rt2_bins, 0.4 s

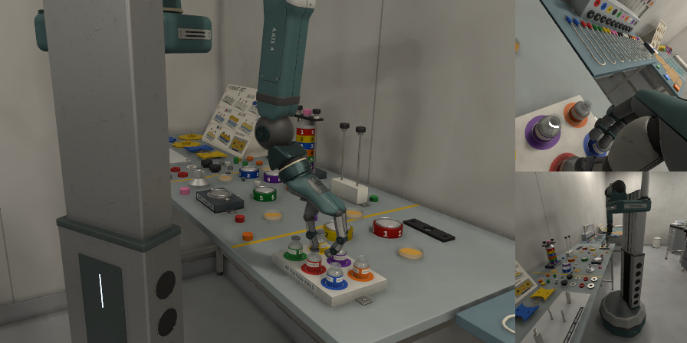R 1 -444 79, 1 1 -100, -17 -99 -1, 20, tips 15 30 124, 24 65 125, 6 65 126. Base. Camera -742 -731 444, 83 48 -27, 51 -86 1

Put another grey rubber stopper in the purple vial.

0 175 156 149 128 128 155 174 127 127 127 128 130 128 128 131 128 128 128 128
